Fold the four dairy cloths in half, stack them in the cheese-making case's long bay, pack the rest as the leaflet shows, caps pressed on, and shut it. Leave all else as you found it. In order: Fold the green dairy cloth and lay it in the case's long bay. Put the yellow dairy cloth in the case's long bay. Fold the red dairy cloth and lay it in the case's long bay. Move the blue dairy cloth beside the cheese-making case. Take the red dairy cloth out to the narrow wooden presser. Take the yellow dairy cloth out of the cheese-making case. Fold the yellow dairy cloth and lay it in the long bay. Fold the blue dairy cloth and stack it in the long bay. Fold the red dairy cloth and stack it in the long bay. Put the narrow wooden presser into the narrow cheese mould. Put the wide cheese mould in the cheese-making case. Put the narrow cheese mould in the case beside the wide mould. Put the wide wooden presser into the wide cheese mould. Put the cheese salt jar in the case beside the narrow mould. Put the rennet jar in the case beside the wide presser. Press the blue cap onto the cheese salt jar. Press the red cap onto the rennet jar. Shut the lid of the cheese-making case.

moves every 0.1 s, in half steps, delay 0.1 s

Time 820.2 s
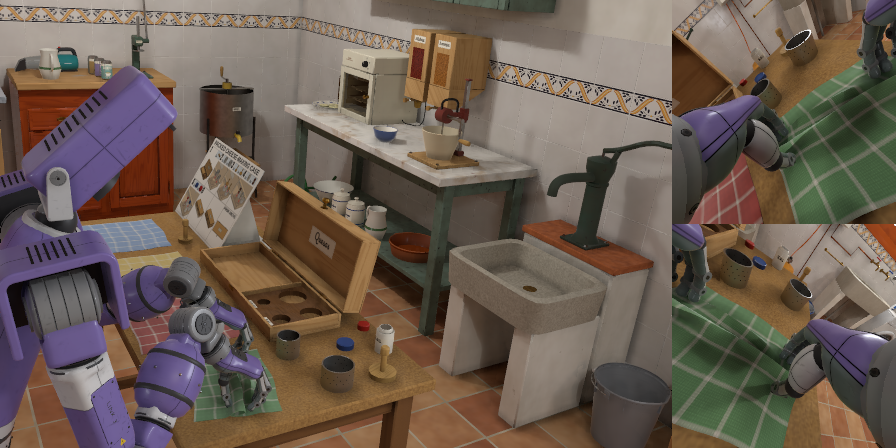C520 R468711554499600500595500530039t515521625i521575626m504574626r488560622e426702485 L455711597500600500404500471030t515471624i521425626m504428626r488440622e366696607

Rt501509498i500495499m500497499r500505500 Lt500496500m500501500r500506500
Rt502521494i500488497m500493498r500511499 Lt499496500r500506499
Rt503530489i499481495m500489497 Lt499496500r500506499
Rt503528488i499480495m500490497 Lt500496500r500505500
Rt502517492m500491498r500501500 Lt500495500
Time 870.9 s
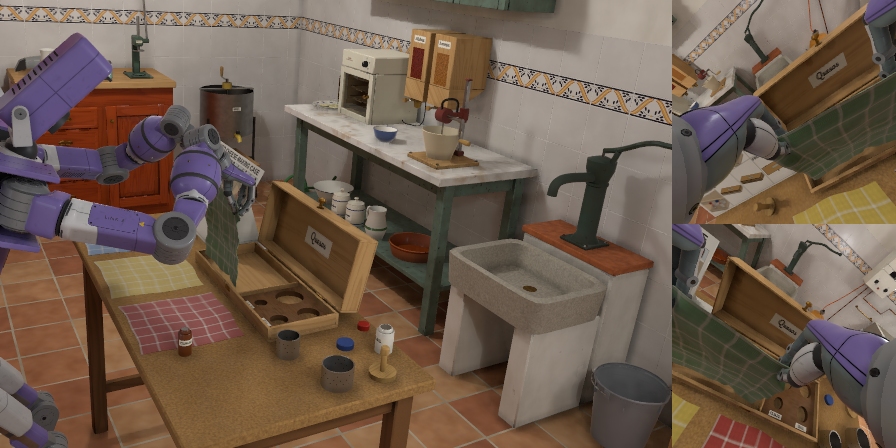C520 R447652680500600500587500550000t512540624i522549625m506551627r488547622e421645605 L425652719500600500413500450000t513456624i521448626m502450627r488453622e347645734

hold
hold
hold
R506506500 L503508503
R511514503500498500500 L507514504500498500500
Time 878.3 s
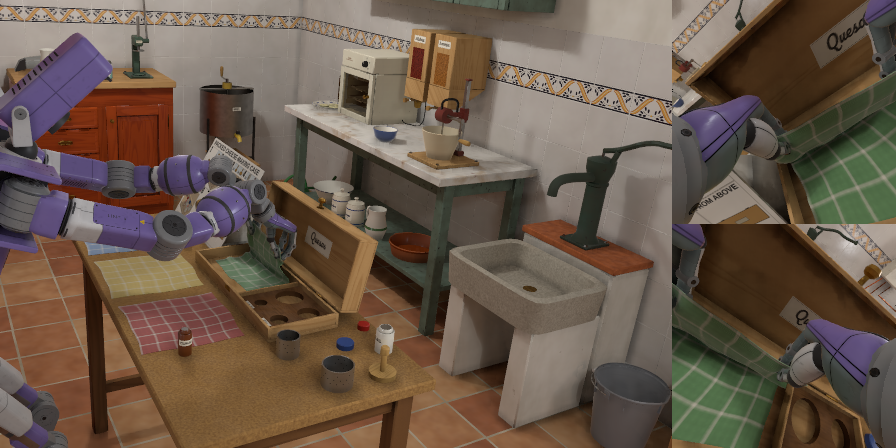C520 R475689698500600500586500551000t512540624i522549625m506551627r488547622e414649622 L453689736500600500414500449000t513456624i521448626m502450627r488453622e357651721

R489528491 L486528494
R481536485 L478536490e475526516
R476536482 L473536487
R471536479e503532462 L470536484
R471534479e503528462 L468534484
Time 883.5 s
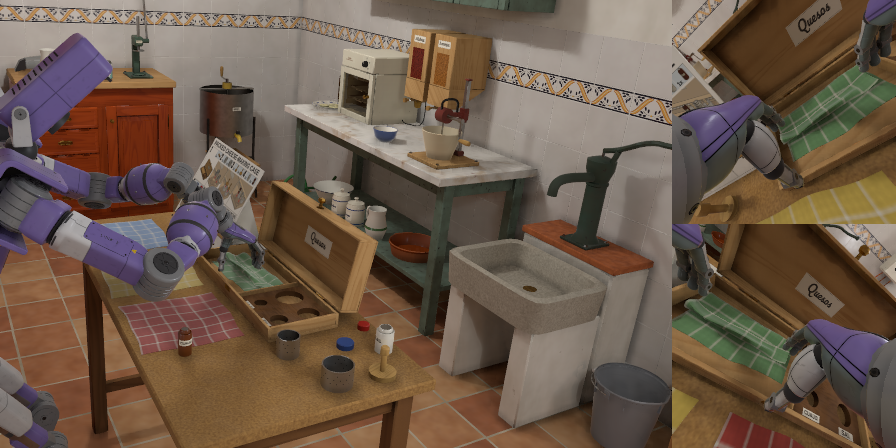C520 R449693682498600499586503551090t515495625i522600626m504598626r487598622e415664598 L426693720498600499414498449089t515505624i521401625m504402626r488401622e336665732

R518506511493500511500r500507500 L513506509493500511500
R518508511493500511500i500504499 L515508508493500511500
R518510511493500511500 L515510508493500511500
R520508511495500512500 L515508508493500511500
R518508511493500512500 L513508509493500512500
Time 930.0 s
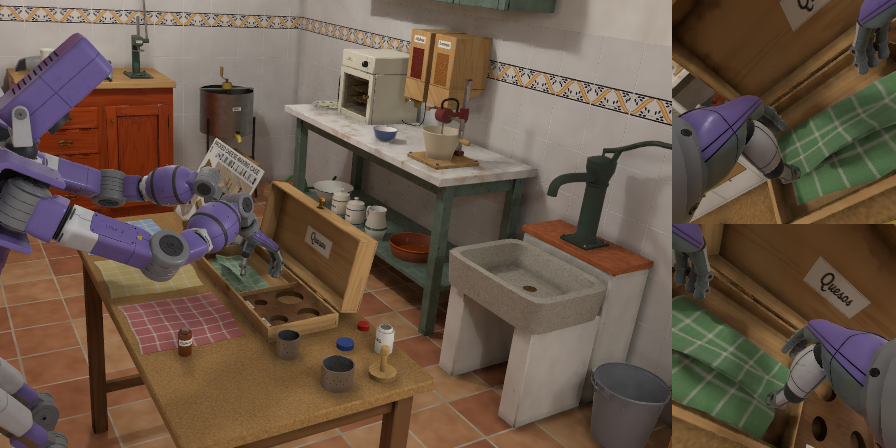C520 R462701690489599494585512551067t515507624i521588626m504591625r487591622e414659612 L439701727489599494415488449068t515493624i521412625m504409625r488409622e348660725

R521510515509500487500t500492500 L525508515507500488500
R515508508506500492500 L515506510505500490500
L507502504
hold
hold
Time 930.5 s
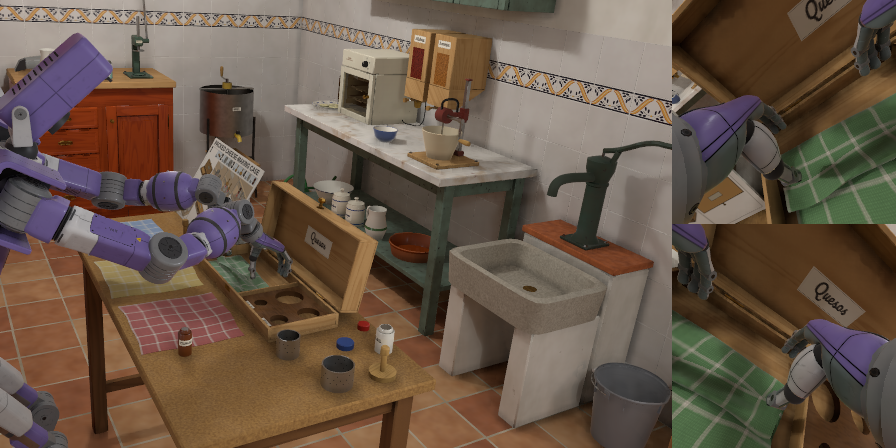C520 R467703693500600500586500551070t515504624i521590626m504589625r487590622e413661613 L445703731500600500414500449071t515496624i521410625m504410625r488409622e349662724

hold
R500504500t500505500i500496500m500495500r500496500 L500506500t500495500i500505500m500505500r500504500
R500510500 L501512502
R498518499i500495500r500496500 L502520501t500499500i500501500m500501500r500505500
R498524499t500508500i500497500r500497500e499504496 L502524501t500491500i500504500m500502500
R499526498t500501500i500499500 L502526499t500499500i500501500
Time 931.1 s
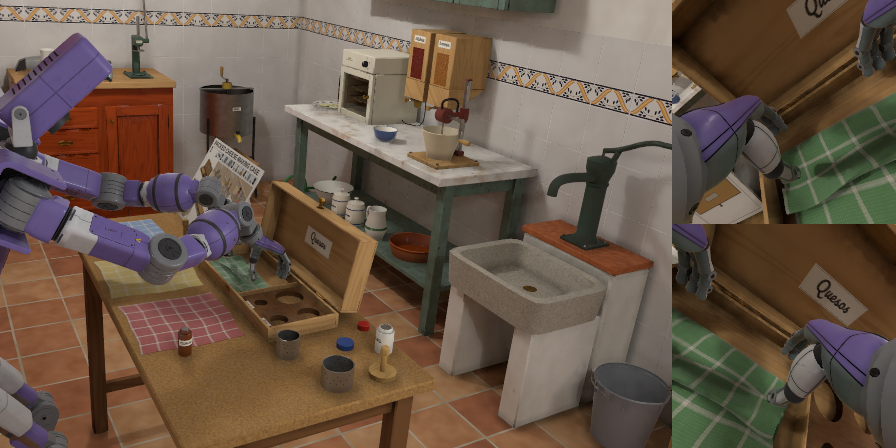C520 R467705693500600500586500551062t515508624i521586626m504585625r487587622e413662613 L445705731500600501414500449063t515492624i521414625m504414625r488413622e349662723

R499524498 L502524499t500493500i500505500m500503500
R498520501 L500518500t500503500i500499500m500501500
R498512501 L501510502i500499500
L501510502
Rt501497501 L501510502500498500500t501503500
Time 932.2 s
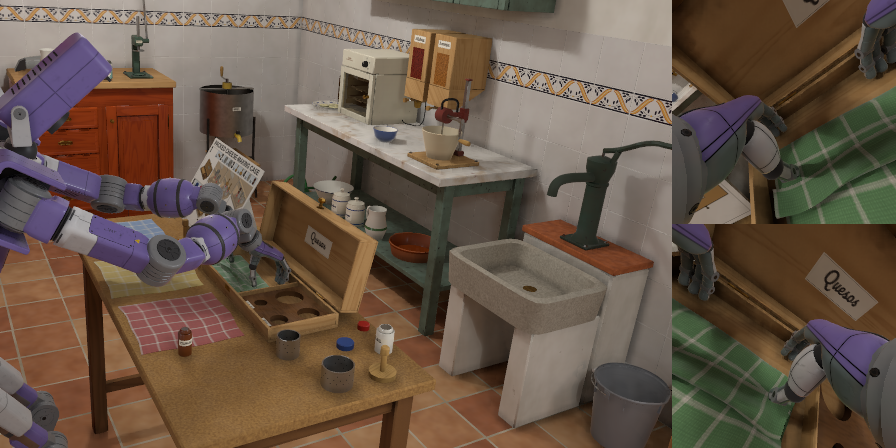C520 R467709693499600500586501551057t514511624i521583626m504583625r487584622e412663613 L446709731500600500414500449058t514490624i521417625m504417625r488416622e349663722

Rt501504500i500495500m500495500r500495500 Lt501495500i500505500m500505500r500505500
R502512499t501504500i500495500m500495500r500495500 Lt501495500i500505500m500505500r500505500
Rt501504500i500495500m500495500r500495500 Li500505500m500505500r500505500
Rt501505500i500495500m500495500r500494500 Lt501495500i500505500m500505500r500505500
Ri500495500m500495500r500494500 Lt501494501i500505500m500505500r500505500
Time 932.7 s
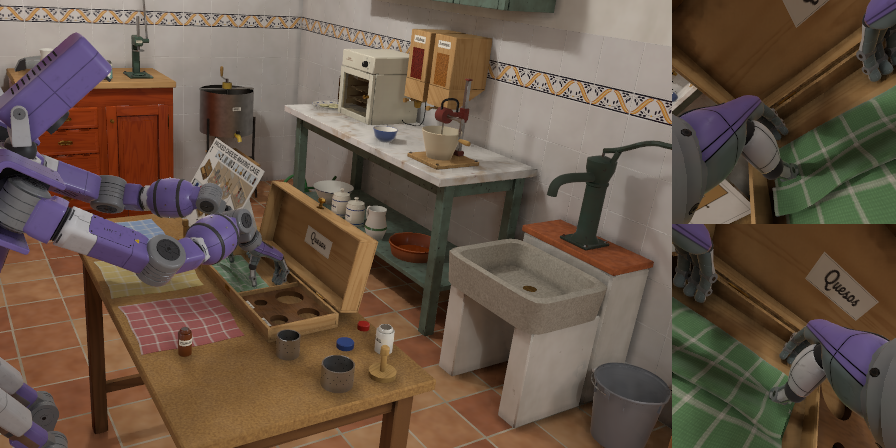C520 R467709693499600500586501551048t514512624i521575626m504575625r487576622e412663613 L446709731500600500414500449049t514488624i521424626m504425625r488424622e349664722

Ri500494500m500495500r500494500 Li500505500m500505500r500506500
Rt501501500i500494500m500495500r500494500 Lt501494500i500505500m500505500r500505500
Ri500494500m500495500r500494500 Lt501494500i500505500m500505500r500506500
Ri500494500m500495500r500494500 Lt501494500i500506500m500505500r500506500
Ri500494500m500495500r500494500 Lt501493500i500506500m500505500r500506500
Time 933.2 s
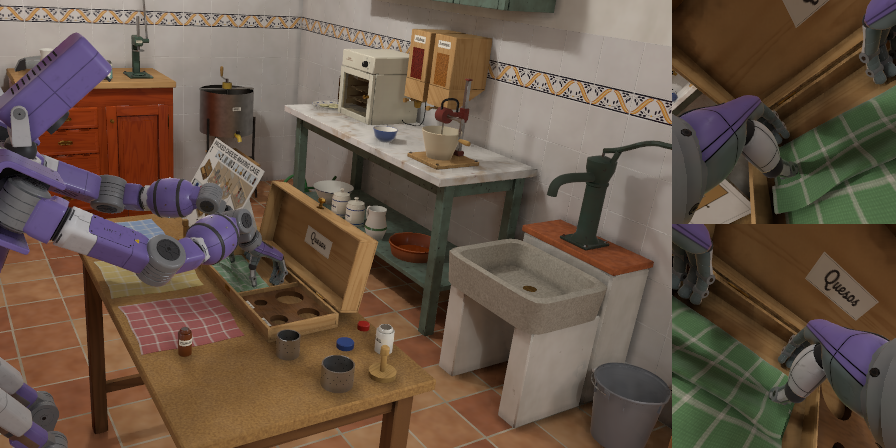C520 R467709693499600500586501551040t514512624i521567626m504567625r487566622e412663613 L446709731500600500414500449039t514486624i521432626m504433625r488433622e349663722

Ri500494500m500495500r500494500 Li500506500m500505500r500506500
Ri500494500m500495500r500494500 Lt501492500i500506500m500505500r500506500
Ri500494500m500495500r500494500 Lt501492500i500506500m500505500r500506500
Ri500494500m500495500r500494499 Lt501492500i500506500m500505500r500506500
Ri500494500m500495500r500494499 Lt501497500i500506500m500505500r500506500
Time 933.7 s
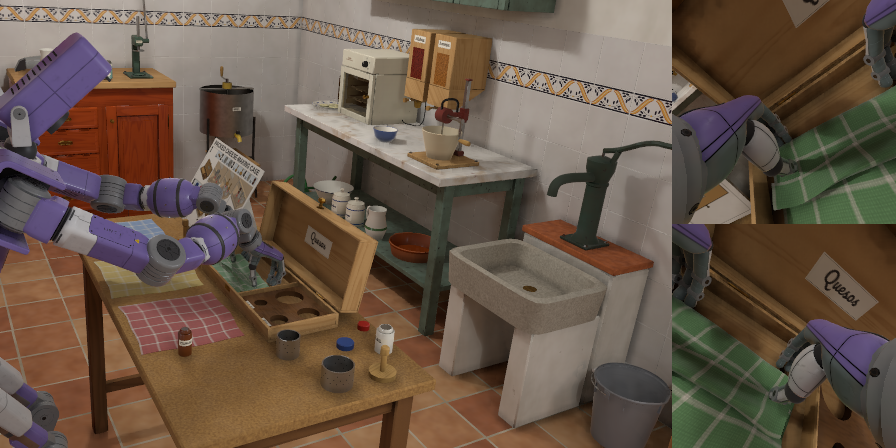C520 R467709693499600500586501551032t514512624i521558626m504560626r487557622e412663613 L446709731500600500414500449027t514482625i521441626m504441625r488442622e349663722

Ri500494500m500495500r500494500 Li500506500m500505500r500506500
Ri500493499m500494500r500495500 Li500506500m500505500r500506500
Ri500493498m500494499r500495500 Li500507499m500505500r500506499
Rm500494499r500496500 Li500507499m500505500r500505499
Rm500495500 Lm500505500
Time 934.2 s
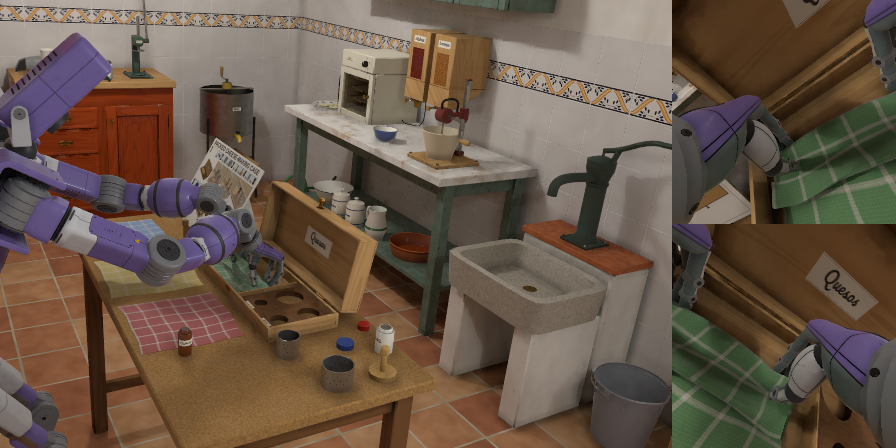C520 R467709693499600500586501551023t514512624i521548625m504551625r487549622e412663613 L446709731500600500414500449018t514482625i521450626m504448626r488451622e349663722

Rt501512500m500499500 Lt502492500i500501500m499500500
Rt502526497i499492497m500497498 Lt502480496i499505498m500502498
Rt503538491i498485493m500493495 Lt504467491i498513494m500506496
Rt504538488i497483491m501491495 Lt505462487i498518491m501510495
Rt504529489m501492497
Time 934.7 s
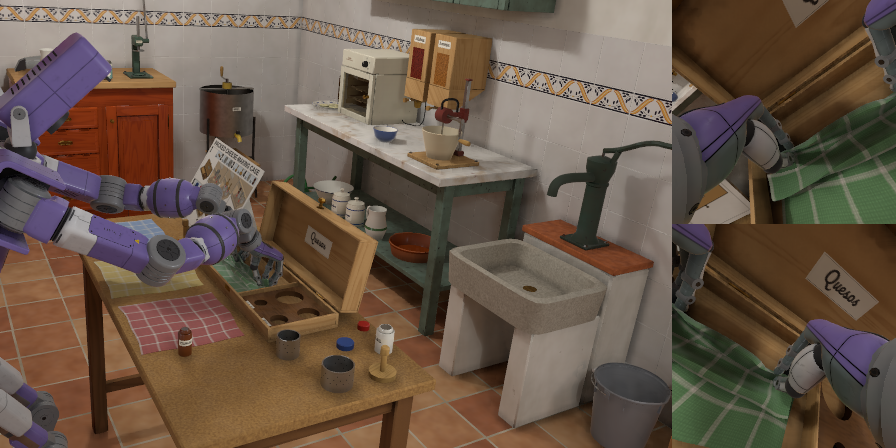C520 R467709693499600500586501552000t515529623i520543623m504545622r487547622e412663613 L446709731500600500414500449002t514471623i521455624m504452624r488453621e349664722

Rt504529489 Lm501509496
Lt504469487m500511495
Rt504529489
Rt504530489 Lm499510495
hold
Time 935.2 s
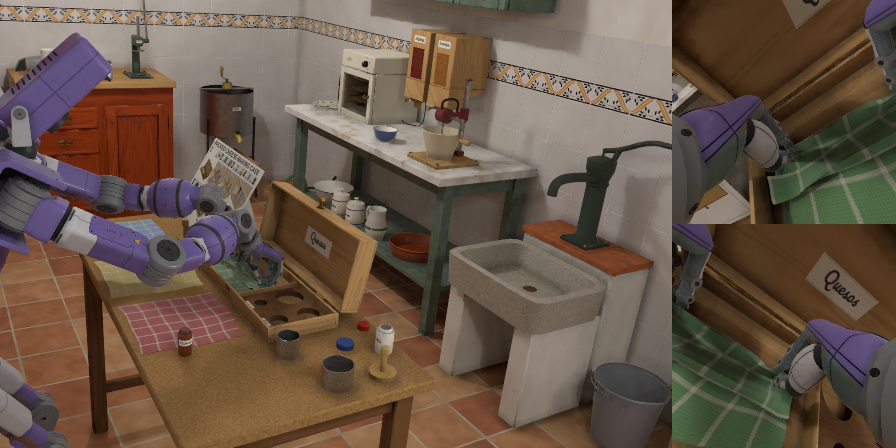C520 R467709693500600500586500552000t515530623i521543623m506544624r487547622e412663613 L446709731501600500414501449000t514469624i521455624m507453625r488453621e349664722

Lt504468487
hold
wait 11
R501506498 L497506503
R499502498 L496500501
R499496498t503529488 L496494501
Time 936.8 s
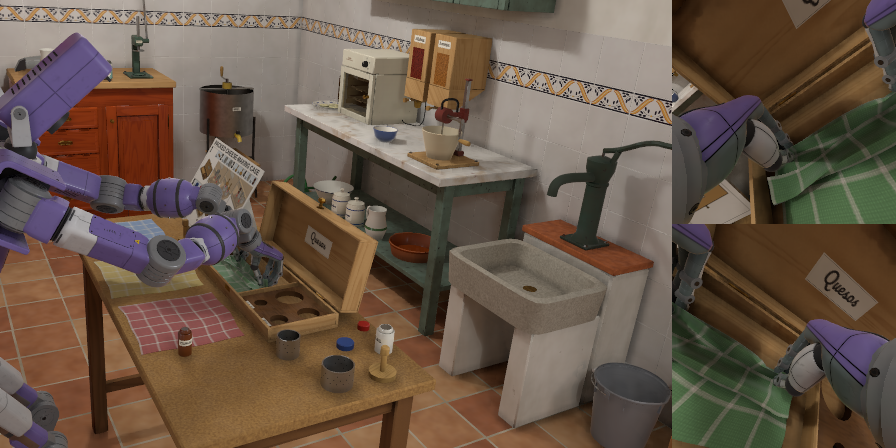C520 R467709693500600500586500552000t515531623i521544624m507545624r487547622e412663613 L446709731500600500414501449000t514469624i521454624m504453625r488453621e349664722

R497486497 L496486499
R497480497 L493480498
R497478497 L493478496
R495478497 L494478495
R495478497 L495478497
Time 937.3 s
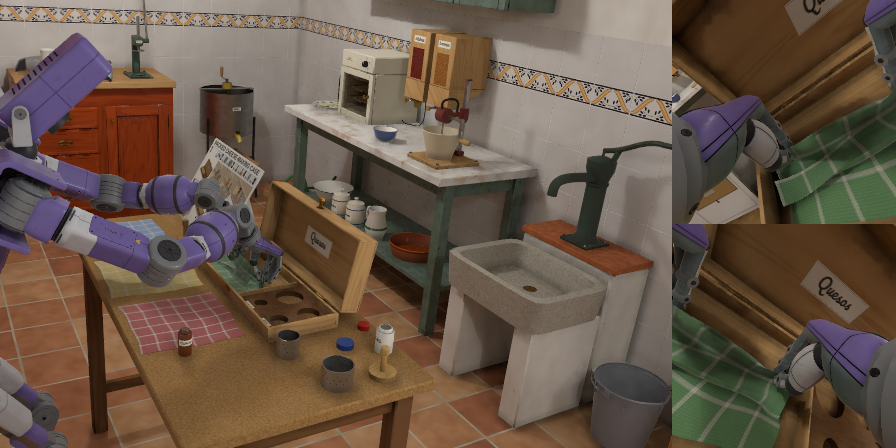C520 R466705692500600500586500551000t515531623i521544624m507545624r487547622e413662611 L444705730500600500414500448000t514469624i521454624m504453625r488453621e348663723

R495482497 L493482498
R497484497 L495484497
R498488499 L497488497
R499492498 L498492499
R500498500
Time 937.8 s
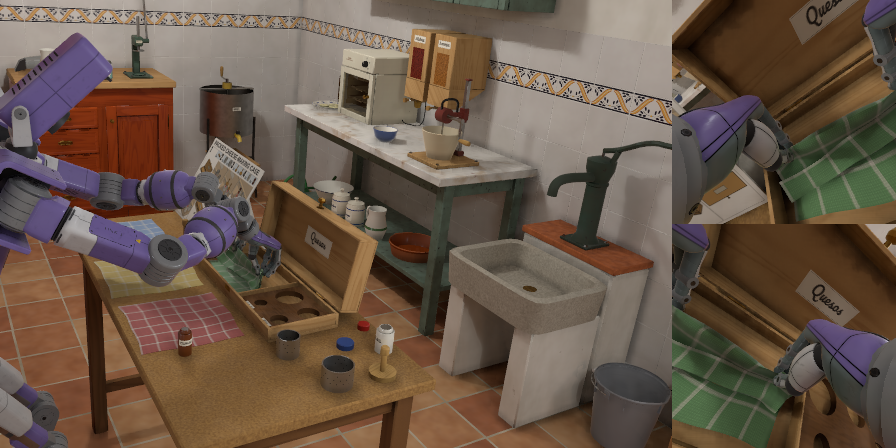C520 R465700692500600500586500551000t515531623i521544624m507545624r487547622e414661610 L443700729500600501414501448000t514469624i521454624m504453625r488453621e347662725

L500500500
hold
hold
R495494497 L495494497
R489484493 L489484493
R485474490 L483474491
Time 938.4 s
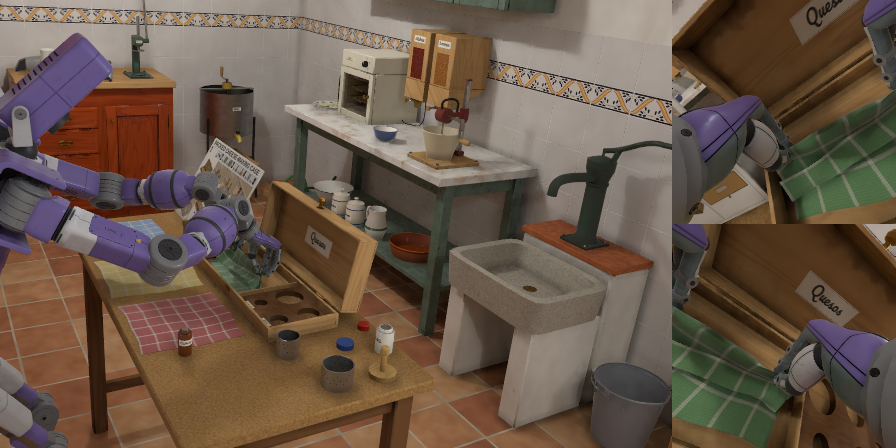C520 R465700691500600500586500551000t515531623i521544624m507545624r487547622e414661610 L443700729500600500414500448000t514469624i521454624m504453625r488453621e347662725

R480468487 L478468488e487492519
R475464485 L475466485
R472464483 L472464483
R470466482 L470464482
R470470482e506492479 L467470481
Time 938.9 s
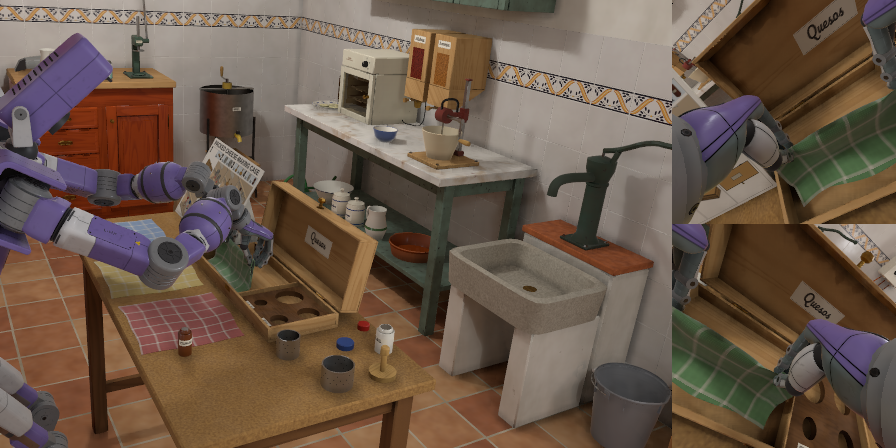C520 R459691688500600500586500551000t515531623i521544624m507545624r487547622e415661605 L437691726501600501414501448000t514468624i521454624m504453625r488453621e343661729

R472474481 L470476482
R475478485 L475480485
R480486489 L481484487
R487492491 L487488491
R494496495
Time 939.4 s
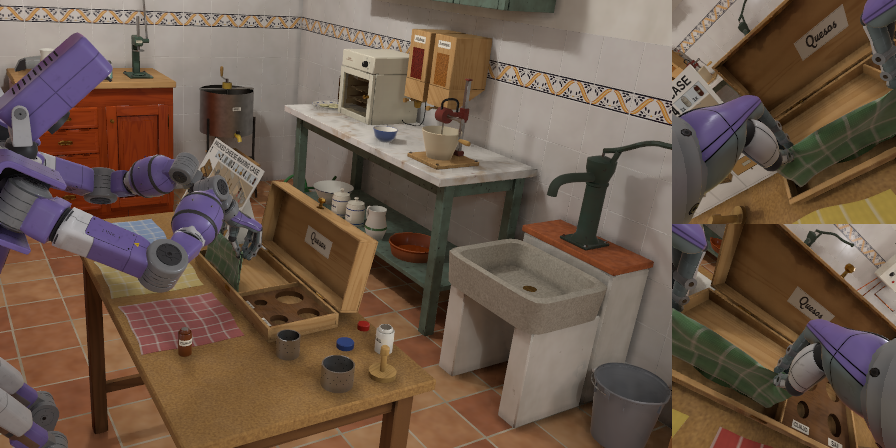C520 R452685684500600500586500551000t515531623i521544624m507545624r487547622e416660600 L429685721500600501414501448000t514468624i521454624m504453625r488453621e340661732

hold
hold
hold
hold
hold
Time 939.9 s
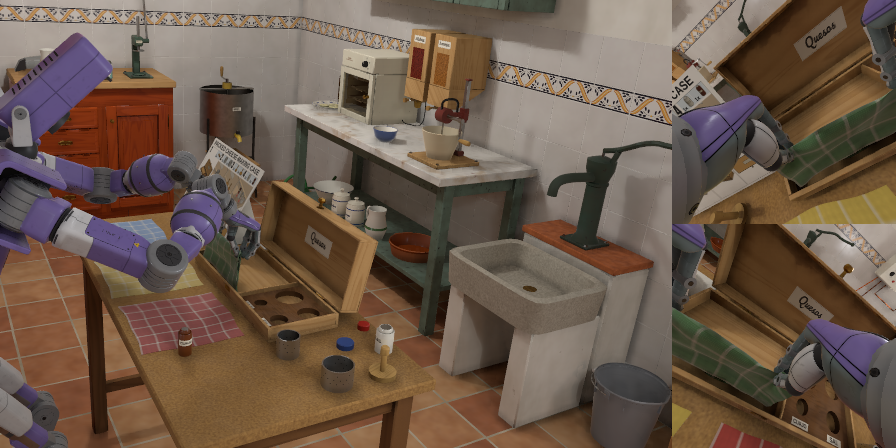C520 R451684683500600500586500551000t515531623i521544624m507545624r487547622e417660600 L429684721500600500414500448000t514468624i521454624m504453625r488453621e340661732

hold
hold
hold
hold
hold
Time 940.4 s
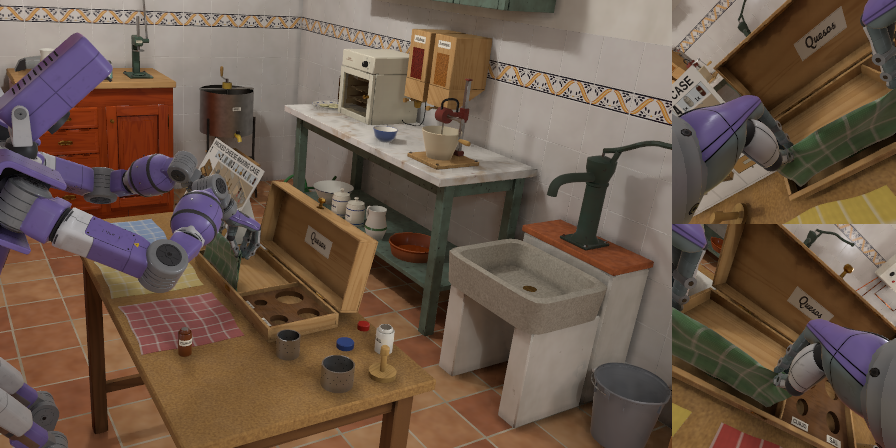C520 R451684683500600500586500551000t515531623i521544624m507545624r487547622e417660600 L429684721500600500414500448000t514468624i521454624m504453625r488453621e340661732

hold
hold
hold
hold
R500502500 L500502500
R505508503 L505508503
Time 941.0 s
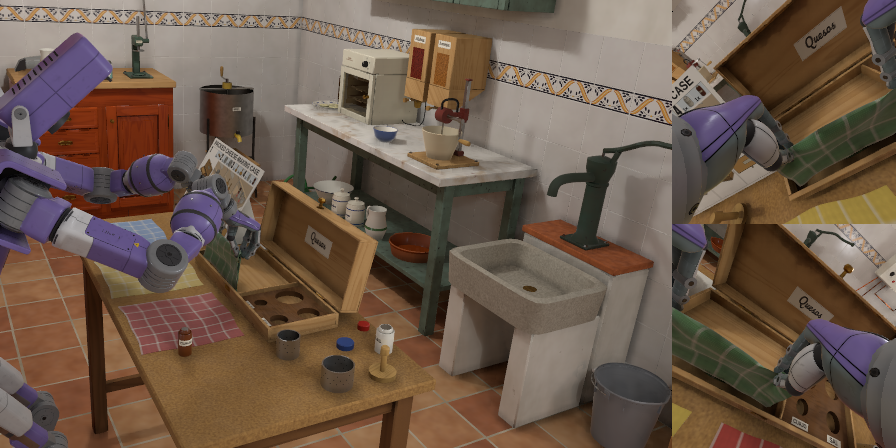C520 R451684683500600500586500551000t515531623i521544624m507545624r487547622e417660600 L429684721500600500414500448000t514468624i521454624m504453625r488453621e340661732

R510514505 L510514505
R517524509 L517524509
R525530513 L525530513
R530534516 L530534516
R530534518 L530534518
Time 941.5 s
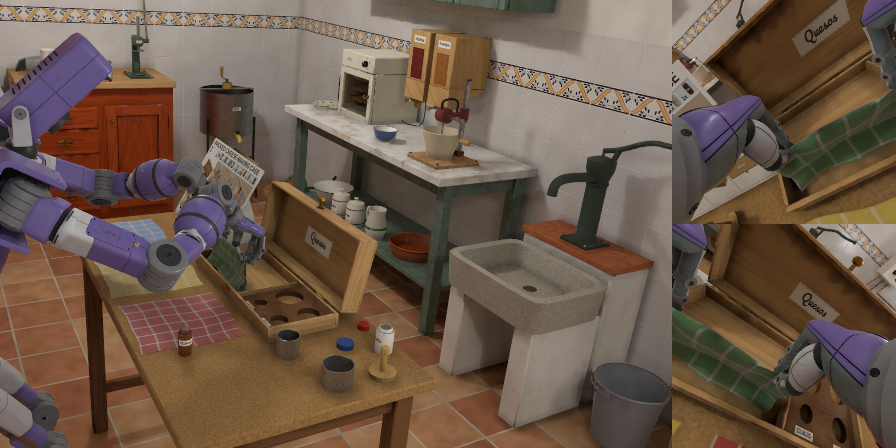C520 R455690686499600500586501551000t515531623i521544624m507545624r487547622e416661602 L433690723500600500414500448000t514468624i521454624m504453625r488453621e341662730

R531534520 L531534520
R533534519 L531534520
R532534518 L533534519
R530534518 L531534520
R530532518 L530532518
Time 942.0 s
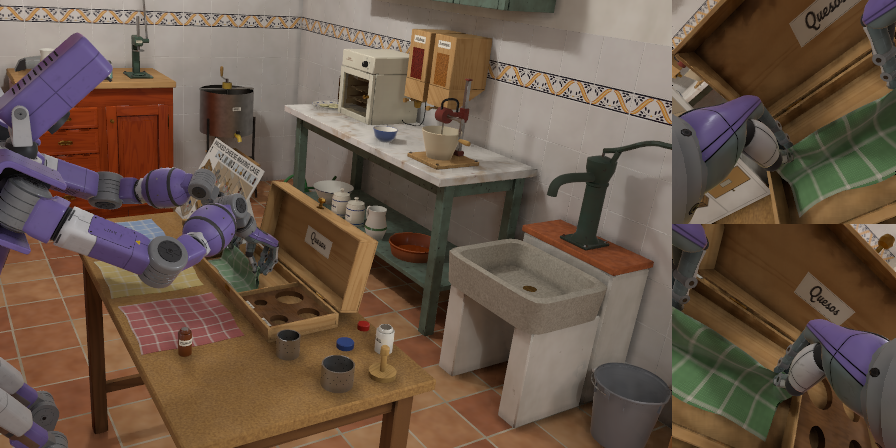C520 R464699691499600500586501551000t515531623i521544624m507545624r487547622e414661608 L442699728500600500414500448000t514468624i521454624m504453625r488453621e346662726

R531532520 L530532518
R530528516 L528530517
R525524513 L523526514t505468487
R518518511 L518518511
R511512507 L512510507
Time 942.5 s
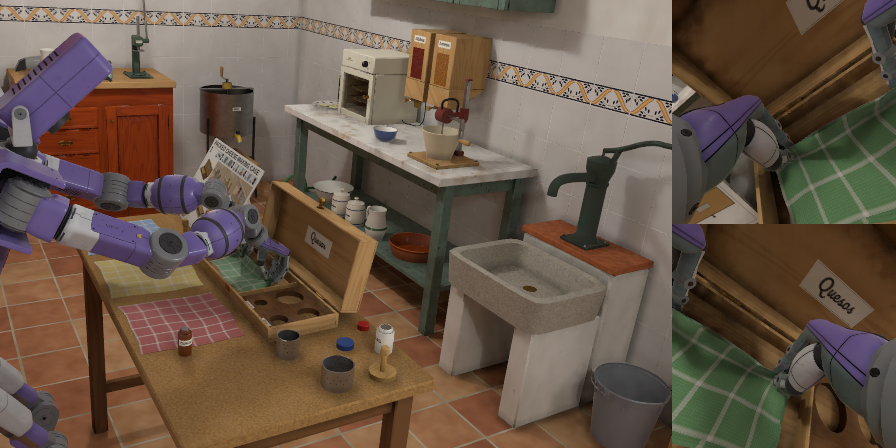C520 R471707695499600500586501551000t515531623i521544624m507545624r487547622e412660617 L449707733500600500414500449000t514468624i521454624m504453625r488453621e352661721

R506506505 L506506505
R502502501
R500500500499500498500 L500500500
hold
hold
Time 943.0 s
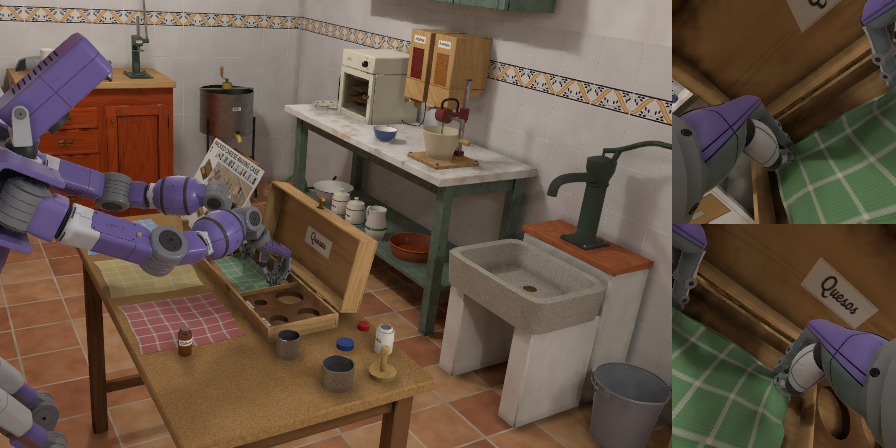C520 R472708696500600500586500551000t515531623i521544624m507545624r487547622e412659619 L450708733500600500414500448000t514468624i521454624m504453626r488453621e353661719

hold
Rt503528489i498485492 Lt504469487
Rt502521493i499493496m498499498r500505500 Lt503477492i499509496m501503497r499495501
Rt501507499i500511502m498511501r500510500 L501500502t502493498i500492501m500489501r500490501
Rt500496501i500519502m499517501r499518500 Lt501504500i500481501m500482500r499477502
R502500501t499492501i500519501m499521501r500513500 Lt501507501i500481501r500482501
Ri499516500m499514501r501508500 Lt500510501i500483499m500488499r500490499
Rt500496501i500507500r501506500 Lt500505501i500494500
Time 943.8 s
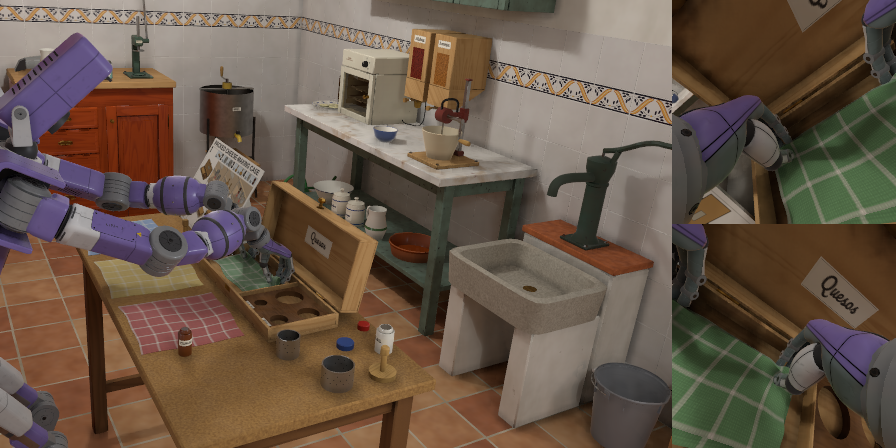C520 R473708696500600500586500551015t515530624i521561625m505560625r487562622e412659619 L450708734500600500414500448015t515469624i521438625m504439625r487434623e353661719

Rm499507501r500504500 Lm500493500
Rm500506501 L502502501m500493501
Ri500499500m500506501 L502502501t500499500r500499500
R504502501m500506502 L505502503m500494502
R505502503m500506502
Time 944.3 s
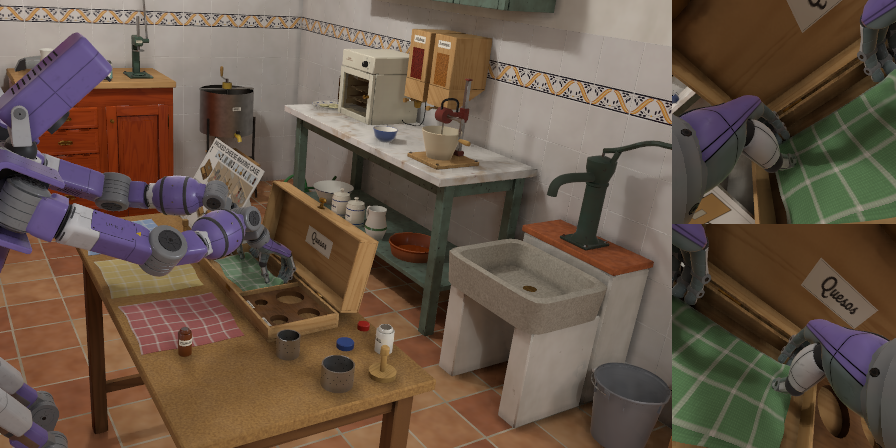C520 R472707696500600500586500551025t515526625i521568625m504565624r487568622e412659619 L450707733500600501414501448026t515474625i521432625m504434624r487433622e353661719

Rm500506502 L505502503
R505502503m500506501 L505502503
R505502503 L505502503
R505502503
Rm500506501
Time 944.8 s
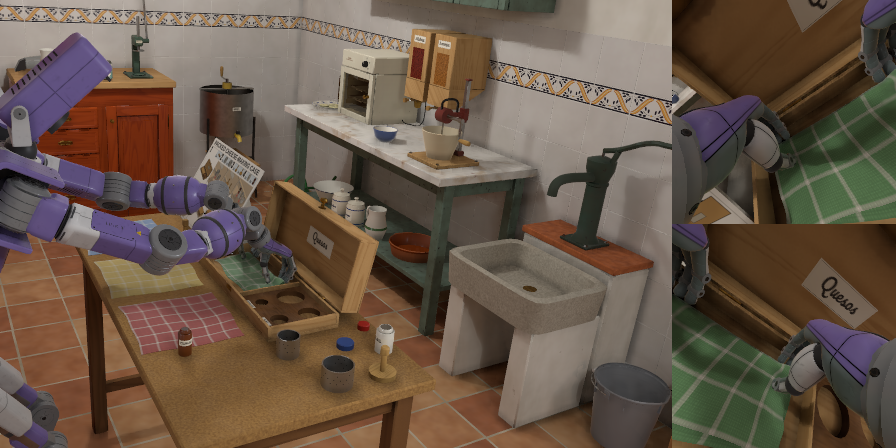C520 R473707696501600500586500551026t515526625i521567625m504566625r487568622e412659620 L451707734500600501414501448027t515474625i521432625m504431625r487432622e354660719

Lm500498501
Rm500507501
hold
R503502503 Lm501499500
R503500503m499508502 L502502501
R503490503 L502492501
R502476501m500509502 L502478499m500499500
R497460497 L495460497m499500500
R487452491e516488476 L485450492m499502500e487488525
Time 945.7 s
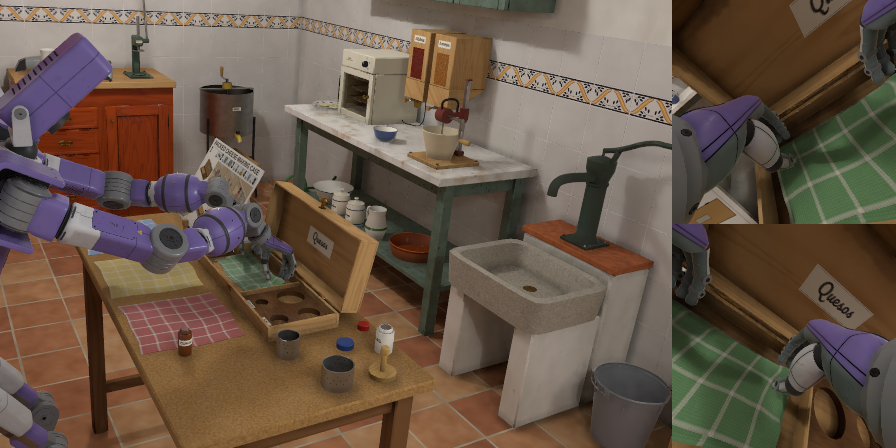C520 R473704696501600500586500551028t515526625i521567625m504572626r487568622e412658620 L451704734500600501414500448027t515474625i521432625m505430626r487432622e354659719

R475448487m500497500 L475448485
R467450479m500494499 L465452481
R458460473m500494499 L457460475
R454468470m500496499 L452468471
R454476472 L454476472
